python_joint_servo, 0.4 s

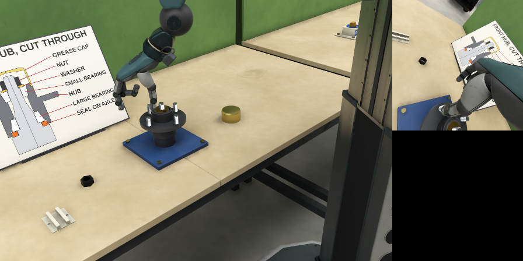R joints 15 67 114 -38 0, 517 -103 152, -1 0 -100, 97 -25 -1, 43, tips 15 7 125, 16 86 126, 6 43 74. Torso joints 936. Base. Camera 496 824 599, -12 -86 -50, -99 16 -5
arm.servo_j([0.255, 1.175, 1.992, -0.665, 0.000])
arm.gripper.move(0.043)
arm.move_thumb(0.015, 0.007, 0.125)
arm.move_index(0.016, 0.086, 0.126)
arm.move_middle(0.006, 0.043, 0.074)
torso.move(0.936)
base.move(0.000, 0.000, 0.000)

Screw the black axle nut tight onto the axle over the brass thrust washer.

arm.servo_j([0.124, 1.333, 1.675, -0.513, 0.000])
arm.gripper.move(0.034)
arm.move_thumb(0.015, 0.012, 0.125)
arm.move_index(0.016, 0.078, 0.126)
base.move(0.000, 0.000, 0.001)
